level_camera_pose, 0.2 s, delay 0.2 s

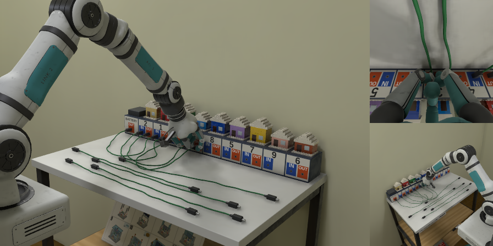R 33 474 1405, 33 85 42, -3 -43 90, 22, tips 0 14 126, -14 9 108, 10 15 146, 15 -19 82, -18 -6 147. Base. Camera 504, 0 27 96, 100 -2 0
R508619601533585542497457590022t500500500i500500500m500500500r500500500l500500500 B500500500

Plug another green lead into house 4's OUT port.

R503614596531585543493457590029t500514474i493498486r497502511
